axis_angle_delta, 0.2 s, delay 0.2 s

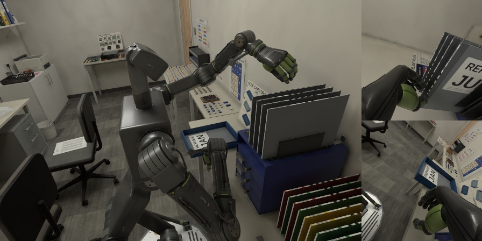R 261 37 113, 0 1 -100, 4 100 1, 32, tips 15 23 124, 21 70 126, 4 71 125, -13 71 122, -27 73 109. L 557 -34 526, 57 -25 -79, 2 96 -29, 15, tips 15 -33 124, 21 -63 125, 4 -65 125, -13 -65 121, -27 -66 110. Base. Camera 59 -716 834, 11 86 -50, 98 -19 -10

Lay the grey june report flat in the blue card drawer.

right position: 0.0 -0.1 0.0; rotation: 0.99 0.12 -0.04 0.1; gripper: 3.2; middle: 0.0 0.0 0.0; little: 0.0 0.0 0.0
left position: 1.0 -2.6 -0.3; rotation: -0.98 -0.21 0.06 1.2; gripper: 1.8; thumb: 0.0 0.4 0.1; index: 0.0 -0.1 0.0; middle: 0.0 0.1 0.0; ring: 0.0 0.0 0.0; little: 0.0 0.0 0.0
base: 0.0 0.0 0.0
